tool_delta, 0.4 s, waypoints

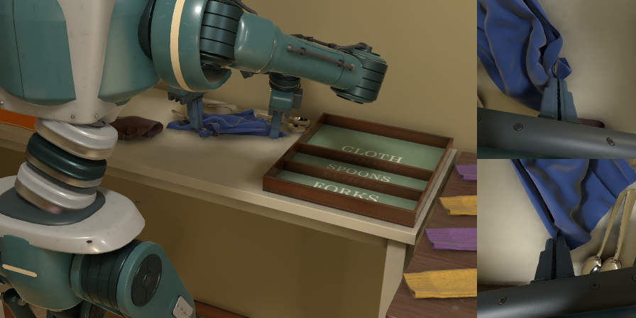R 88 703 1474, -12 98 13, 10 -12 99, 3. L -89 689 1493, 7 99 7, -66 10 -74, 1. Base. Camera 719, 0 46 89, 100 -1 0

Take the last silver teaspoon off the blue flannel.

R500500500500500500497 L491509500500500500499 B500500500
